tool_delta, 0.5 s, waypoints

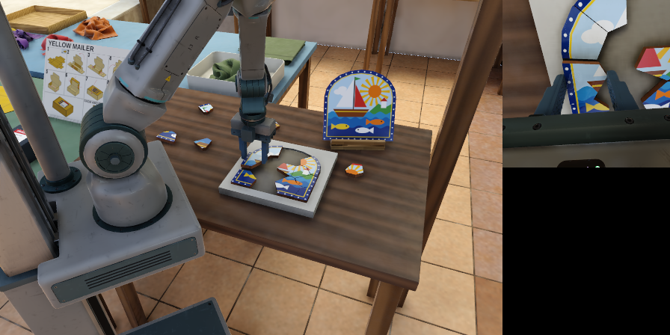R -13 638 861, 0 100 0, 92 0 -39, 51. Base. Camera 690, -2 62 79, 100 3 0

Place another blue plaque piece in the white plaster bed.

R499500515500501499490 B500500500
